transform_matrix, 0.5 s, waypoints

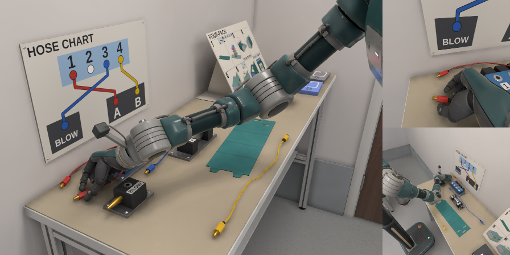R 660 57 14, 40 44 -80, 74 -68 0, 15, tips 15 26 124, 15 69 125, 6 43 74, -10 40 66, -21 39 60. Base. Camera 231 612 488, 26 -87 -43, -96 -29 0
matrix: 0.542 0.736 0.404 0.660 0.588 -0.677 0.443 0.057 0.600 -0.002 -0.800 0.014; gripper: 0.015; thumb: 0.015 0.026 0.124; index: 0.015 0.069 0.125; middle: 0.006 0.043 0.074; ring: -0.010 0.040 0.066; little: -0.021 0.039 0.060
base: 0.000 0.000 0.000

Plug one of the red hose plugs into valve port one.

matrix: 0.504 0.777 0.377 0.659 0.624 -0.629 0.463 0.056 0.597 0.003 -0.802 0.012; gripper: 0.002; thumb: 0.016 0.038 0.121; index: 0.016 0.057 0.122; middle: 0.006 0.043 0.071; ring: -0.010 0.040 0.063; little: -0.021 0.039 0.058
